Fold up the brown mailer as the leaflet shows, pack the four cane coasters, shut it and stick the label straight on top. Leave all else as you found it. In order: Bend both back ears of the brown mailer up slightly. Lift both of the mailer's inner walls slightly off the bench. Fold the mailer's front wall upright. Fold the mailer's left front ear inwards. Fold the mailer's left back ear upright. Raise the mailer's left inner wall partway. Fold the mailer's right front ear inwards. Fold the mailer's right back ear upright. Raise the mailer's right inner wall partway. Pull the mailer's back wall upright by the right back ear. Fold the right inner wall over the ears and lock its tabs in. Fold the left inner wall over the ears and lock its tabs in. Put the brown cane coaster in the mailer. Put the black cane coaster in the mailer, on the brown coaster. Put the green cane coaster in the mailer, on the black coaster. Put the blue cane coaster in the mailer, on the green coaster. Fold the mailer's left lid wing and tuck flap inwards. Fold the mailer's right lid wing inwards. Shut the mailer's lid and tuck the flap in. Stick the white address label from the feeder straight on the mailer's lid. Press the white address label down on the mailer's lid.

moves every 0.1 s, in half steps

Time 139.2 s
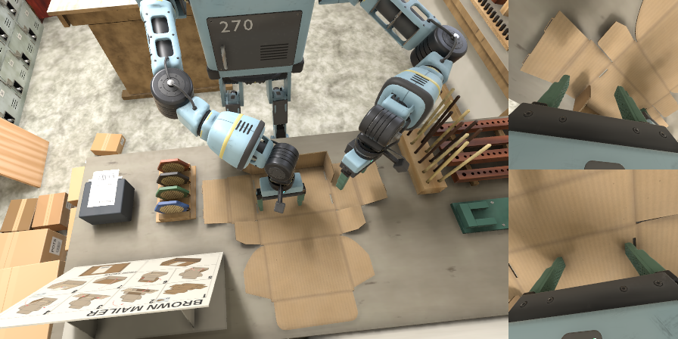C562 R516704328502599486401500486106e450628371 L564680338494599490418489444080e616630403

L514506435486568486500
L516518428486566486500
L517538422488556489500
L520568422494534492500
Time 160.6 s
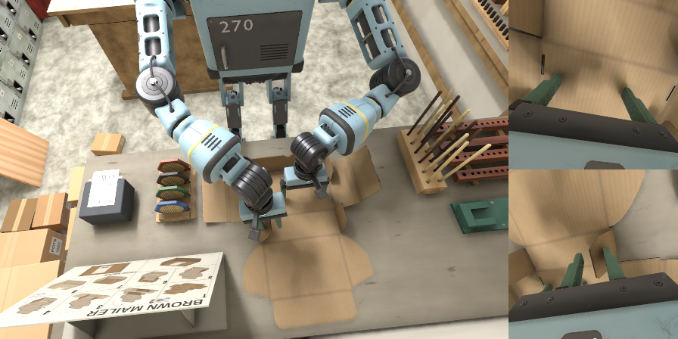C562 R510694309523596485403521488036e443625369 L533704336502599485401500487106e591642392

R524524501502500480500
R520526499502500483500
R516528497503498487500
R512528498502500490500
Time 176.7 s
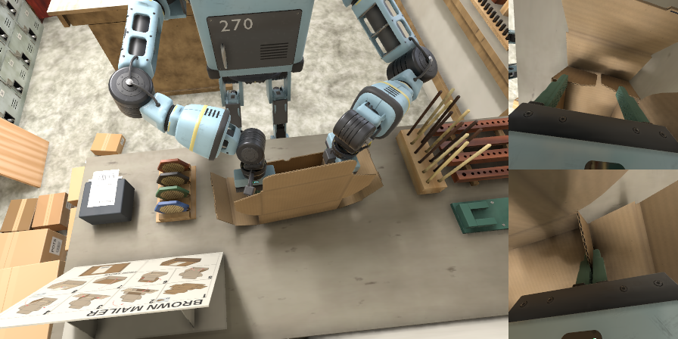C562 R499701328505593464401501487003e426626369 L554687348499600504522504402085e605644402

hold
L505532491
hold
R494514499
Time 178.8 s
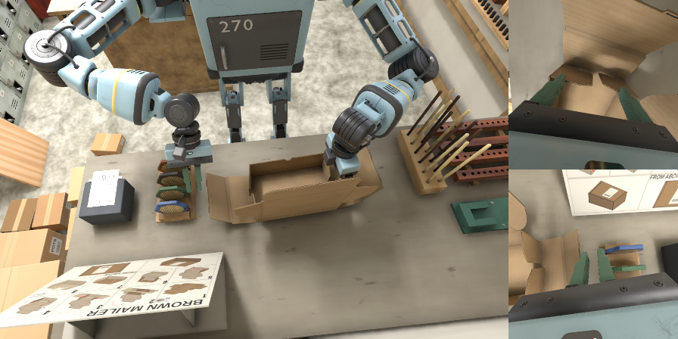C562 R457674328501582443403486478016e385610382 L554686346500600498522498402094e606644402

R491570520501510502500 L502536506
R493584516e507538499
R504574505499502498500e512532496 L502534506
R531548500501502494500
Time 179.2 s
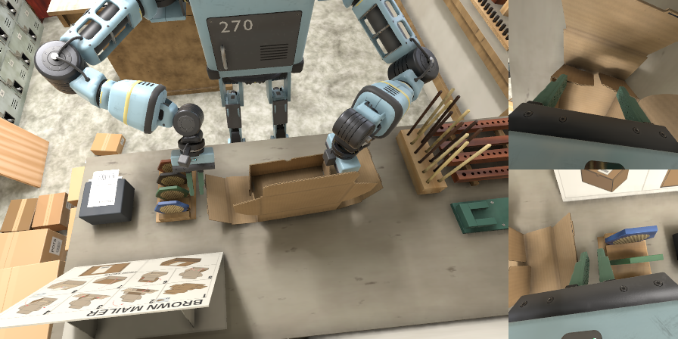C562 R456689331498582443403486483016e387617382 L554687347500600499522499402088e606644402

R557516500504500492504
R567476503503500485500
R561454505504500479510
R552452504504500473500
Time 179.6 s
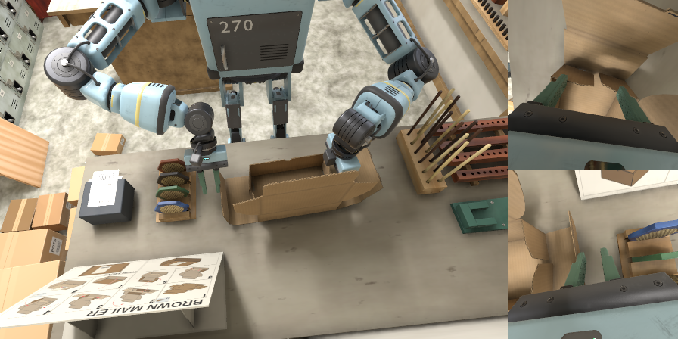C562 R468686333507583444402497483030e392618379 L554687347499600500522500402088e606644402

R547462504505500471515
R544480503505500471500
R542498505506500472516
R542510505506498475500 L503534503
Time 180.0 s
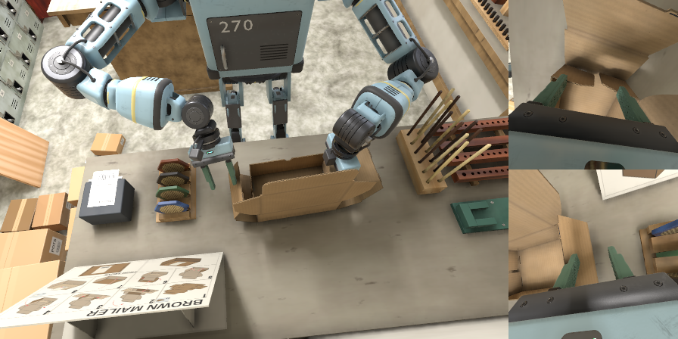C562 R477680334524581447403518484058e390618380 L554687347499600500522500402088e606644402

R542516505504498476521
R538522503503500475500
R531530503504500473500
R528530503505498478500
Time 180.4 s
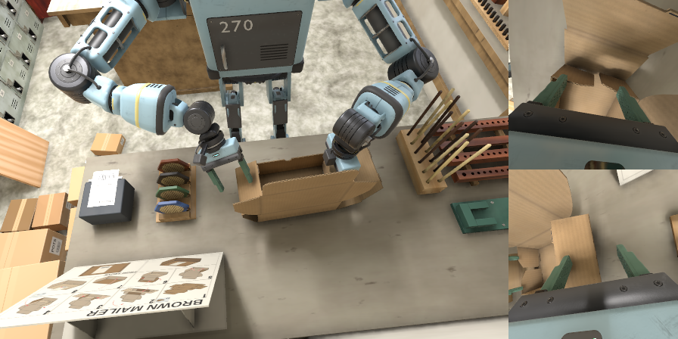C562 R485684336540577450409537484079e390625382 L554687347499600500522500402088e606644402

R530526502505498481486
R530516502505500483500
R524504501503500487475
R521498501501498492500
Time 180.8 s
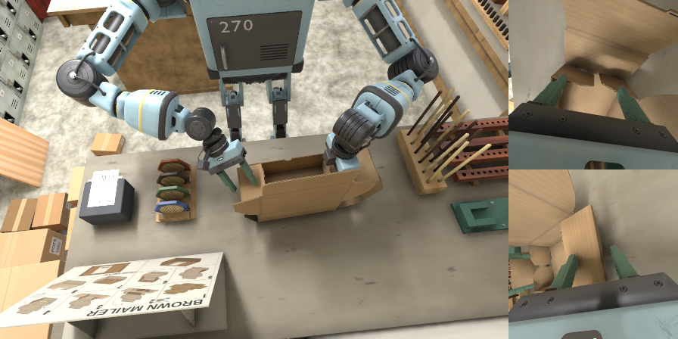C562 R491687337550572452414549485052e391630383 L554687347499600500522500402088e606644402

R520498502501498494500
R524496501501500494500
R531496500502500496503
R532500502
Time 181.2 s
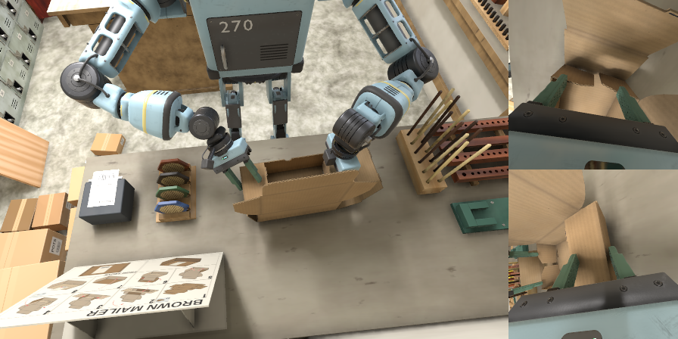C562 R496685338553570453416553485055e393631382 L554687347499600500522500402088e606644402

R528506500
R519512495499500511500
R510518490496500524495
R506522485495500532500e549482471
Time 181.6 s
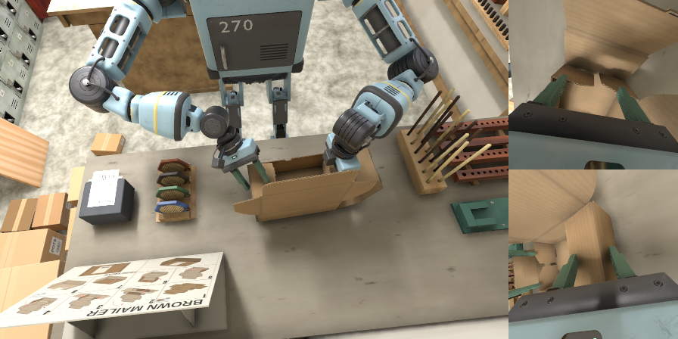C562 R500687338547574452412546484050e399632378 L554687347499600500522500402088e606644402

R503524482495500535489e555480469
R499524483495500538500 Le503506507
R500526484495500535490
R495528484495502529488
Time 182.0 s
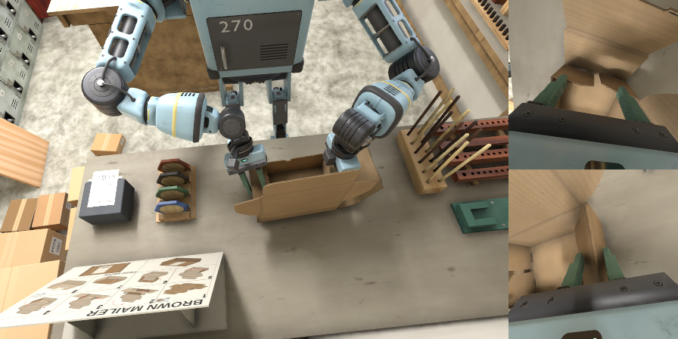C562 R499691335526581448403520483031e411628373 L554687347500600500522500403088e606643402

R494530487497500525490
R491534489498500522500
R491540489497500518493
R488540492498500514500
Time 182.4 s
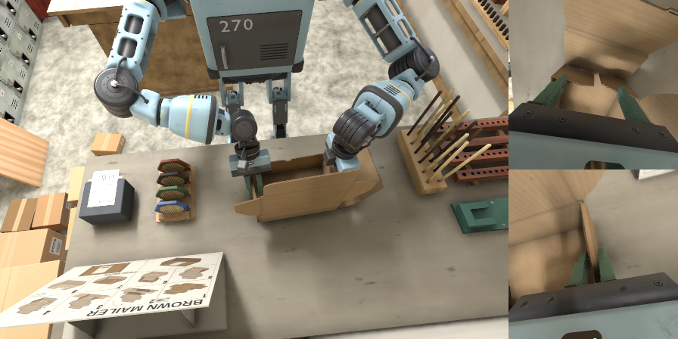C562 R498696333513582445402503483017e417627371 L554687347499600500522500403088e606643402

R489532493501500507491
R491520495501502504500
R496518495
hold
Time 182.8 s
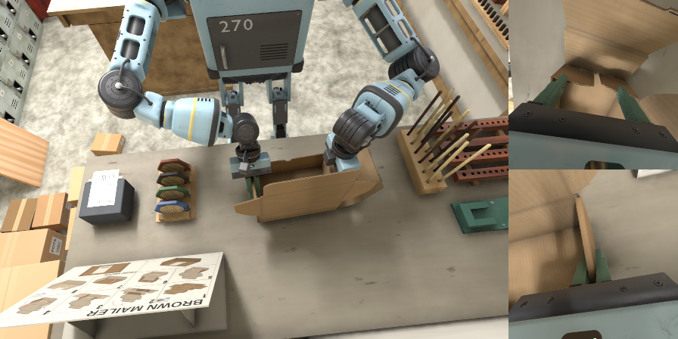C562 R497698333510582444402500483009e419628371 L554687347499600500522500403088e606643402

hold
hold
hold
hold
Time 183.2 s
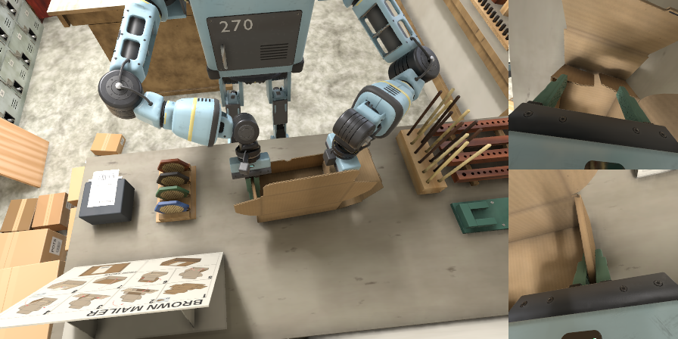C562 R497698333510582444402500483009e419629371 L554687347499600500522500403088e606643402

hold
hold
R497522497
R497530497
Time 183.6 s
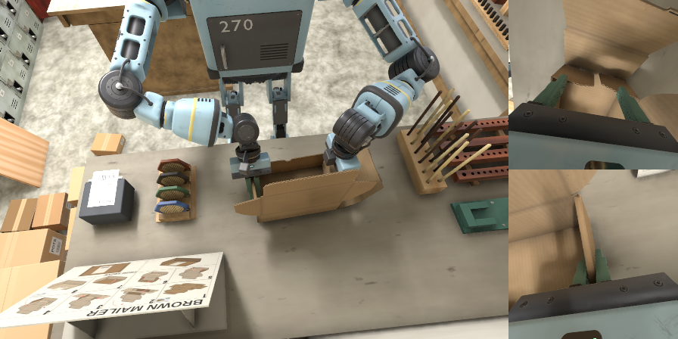C562 R497699333510582444402500483009e419629371 L554687347499600500522500403088e606643402

R496534498
R496536501
R496540501
R496544501
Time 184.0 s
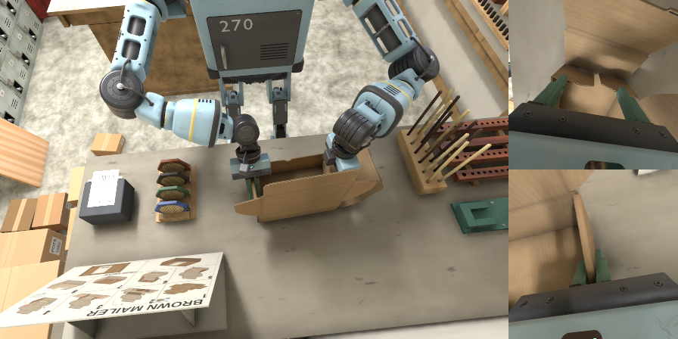C562 R497700333510583445401500483009e419629371 L554687347499600500522500403088e606643402

R496546501
R496546501500500500503
R496544501
R496546501
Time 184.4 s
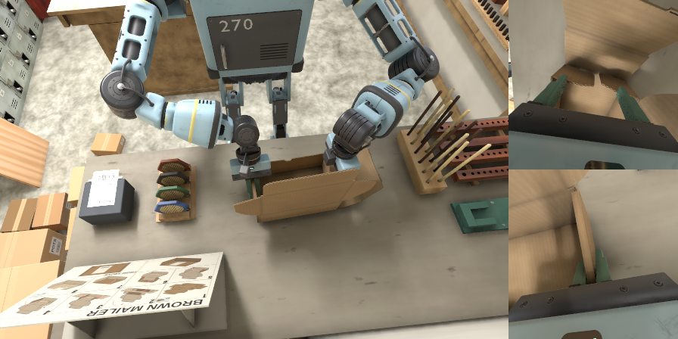C562 R497701333510584447401500483009e419629371 L554687347499600500522501403088e606643402

R496548501
R496550501496500501504
hold
R494546499492500499497
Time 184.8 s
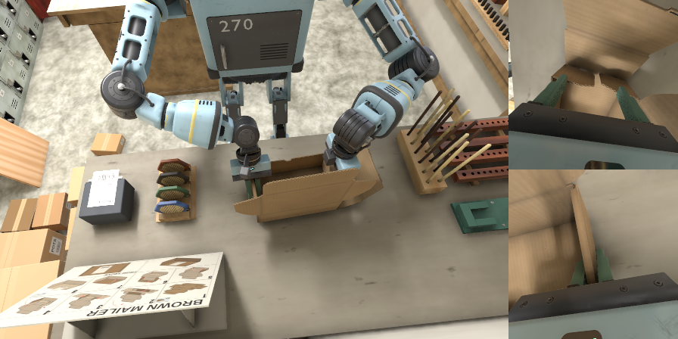C562 R497701334509585449401500483013e419629371 L554687347499600501522501403088e606643402

hold
hold
hold
hold
R495518494 L503510503
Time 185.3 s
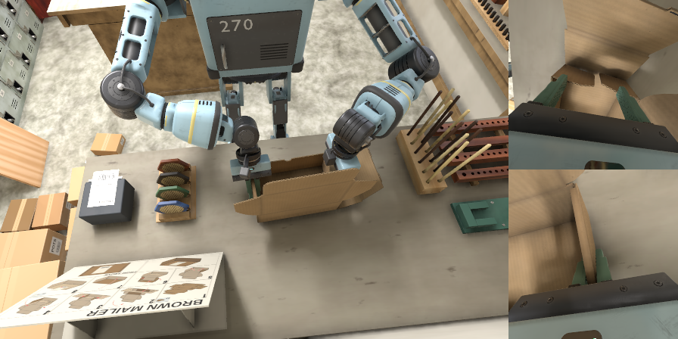C562 R497701334509586449402501483010e419629371 L554687347499600501522501403088e606643402

R495498491490500500496 L503486503
R498492488 L503460500
R497492493486502498497 L503440500496504498460
R490500516492506499497 L508444507493518495460
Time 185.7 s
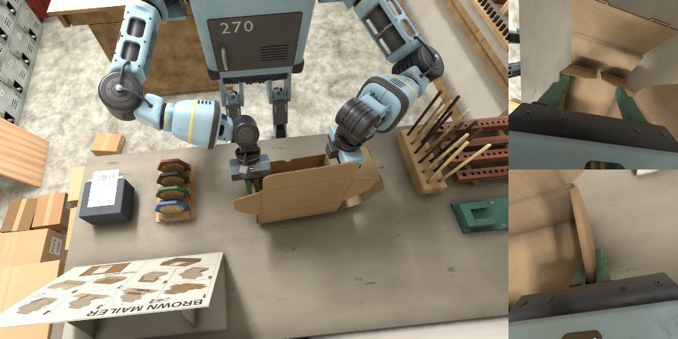C562 R496699333508583445401499484009e419629371 L555677347501600499520499402073e607641401

R482508532496510498500 L516454510491536492460e528456503
R478508536497512500500 L523472510487550490460e540450511
R479508535499510498500 L526490510486558489464e540466521
R489516524500506500500 L527502511484562487500
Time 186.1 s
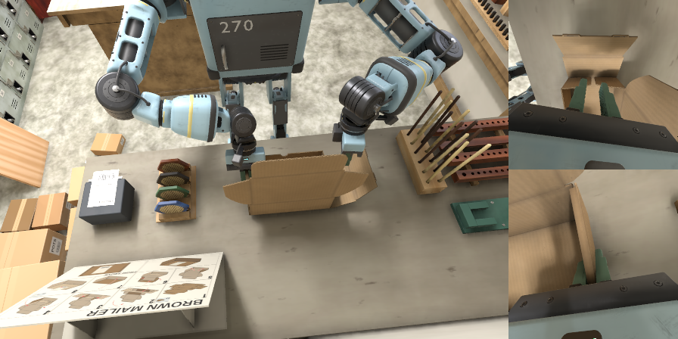C562 R492700340505582443400500492009e415630372 L560671350506599486481488403017e614632403

R496524511 L528504509484564487500
R499522506 L530506509485562484500
L533508509486560483500
L538506508488562479500
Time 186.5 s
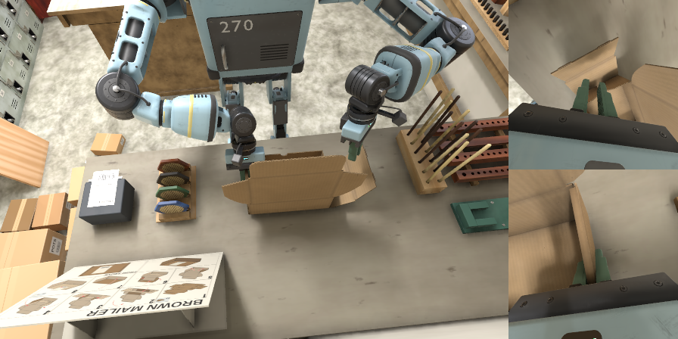C562 R492700340505583444400500492009e415631373 L566671352508595471438482424016e623629411

L542506507488560476500
L549508507489558470500
L555510507490554465500
L560510508491552461500
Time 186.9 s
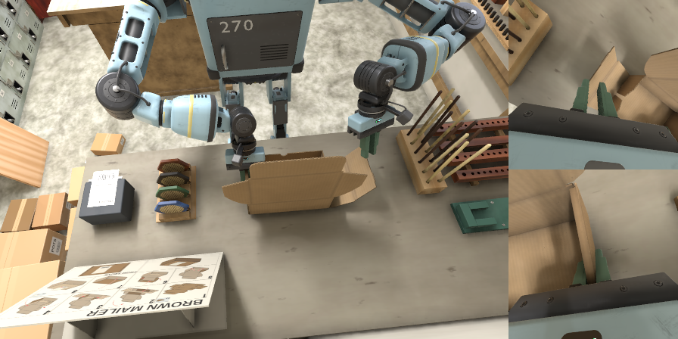C562 R492700340505583445400500492009e415631373 L577672353515590459409496458016e630626420

L565510507492550458500
L566510506490550456500
L562508504490546459500
L538506503494528474500
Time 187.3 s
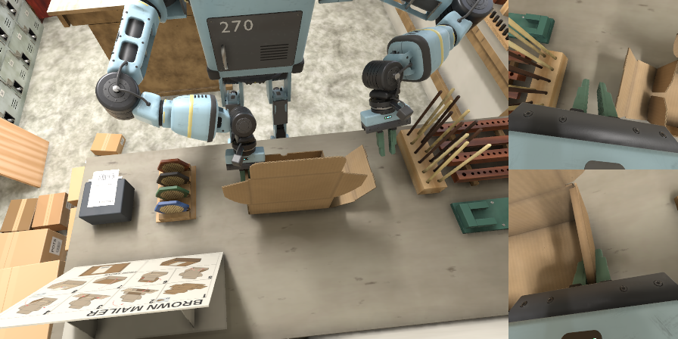C562 R492700340504583445400500492009e415631373 L591673355524581446403523491016e636622431

hold
hold
hold
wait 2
L501502502
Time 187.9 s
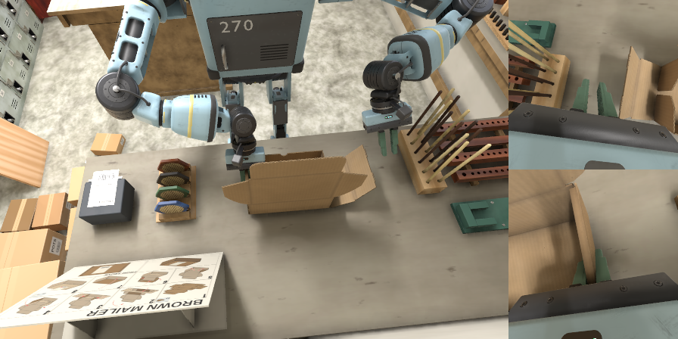C562 R492700340505583445400500492009e416631373 L591673355525580446403525492016e637622433

hold
L501500502
hold
hold
